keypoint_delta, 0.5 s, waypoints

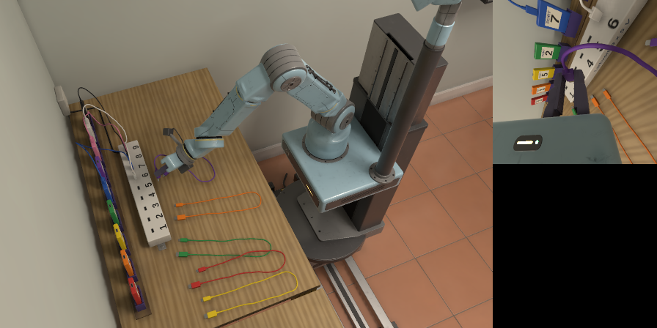R -256 1176 842, -79 57 -23, 26 65 71, 15. Base. Camera 1303, 0 80 60, 100 0 0

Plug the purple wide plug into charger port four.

R479542489493475491464436480 B500500500
